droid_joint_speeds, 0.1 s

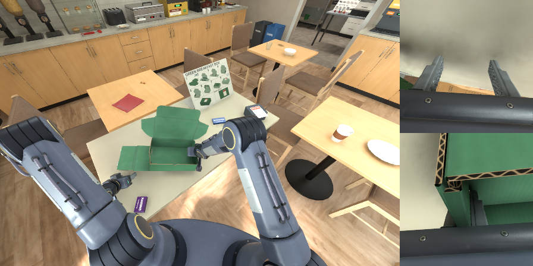R joints -34 73 -11 86 -28 -1 44, 544 126 23, 41 36 -84, -27 92 27, 9. L joints 47 43 -19 127 -50 -52 10, 348 443 29, 71 8 -70, -28 94 -18, 64. Torso joints 569. Base. Camera 50 14 781, 65 10 -75, 15 -99 0

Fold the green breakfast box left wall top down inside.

[0.00, 0.00, 0.00, 0.00, 0.00, 0.00, 0.00, 1.00, -0.06, 0.01, 0.05, -0.12, 0.04, 0.12, 0.08, 0.42, 0.000, 0.000, 0.000, 0.00]
